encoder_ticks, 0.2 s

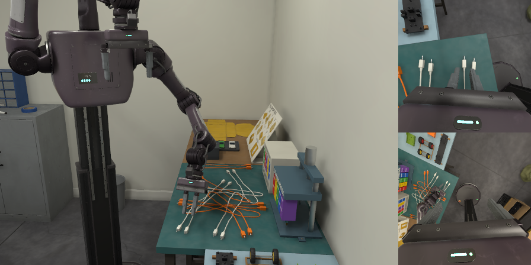R joints 162 -5 -136 92 -26 69 -162, 443 36 591, 0 0 -100, 0 -100 0, 110. L joints -17 41 -11 98 -43 -27 25, 390 247 67, 34 -33 -88, -71 -71 -1, 24. Torso joints 921. Base. Camera 1366 -211 706, -85 44 -29, 45 89 0
3887,1990,495,3093,1748,2836,207,110,1858,2515,1922,3167,1557,1744,2334,24,921,0,0,2048

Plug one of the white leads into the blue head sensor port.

3887,1991,496,3094,1748,2836,207,110,1858,2508,1923,3161,1563,1744,2340,24,921,0,0,2048
